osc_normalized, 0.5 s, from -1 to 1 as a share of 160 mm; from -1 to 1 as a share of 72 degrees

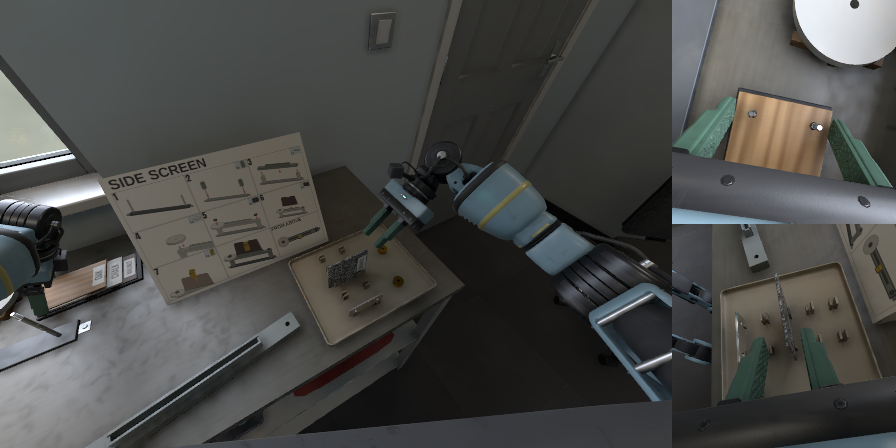R 538 -119 133, -31 67 -68, 91 41 -1, 32. L 512 641 33, -21 41 -89, 89 45 0, 89. Base. Head -4 47. Camera 182 -6 558, 68 -5 -73, -7 -100 0

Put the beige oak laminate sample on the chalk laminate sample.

[0.000, 0.000, 0.000, 0.000, 0.000, 0.000, 0.41, -0.007, -0.002, -0.031, 0.001, 0.002, -0.007, -0.37, 0.000, 0.000, 0.000, 0.000, 0.000]
